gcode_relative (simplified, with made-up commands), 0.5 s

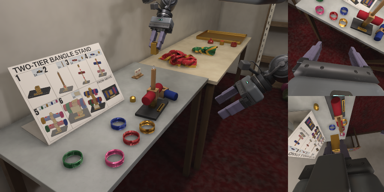R 468 -53 281, 51 34 -79, -56 83 0, 26. L 431 321 162, 56 -45 -69, -64 -77 -2, 88. Base. Camera 960 745 532, -42 -77 -47, -88 48 1

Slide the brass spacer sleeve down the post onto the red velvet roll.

T1 G91 G1 X32.9 Y52.1 Z-21.1 A-0.1 B-0.4 C2.9 S0.0
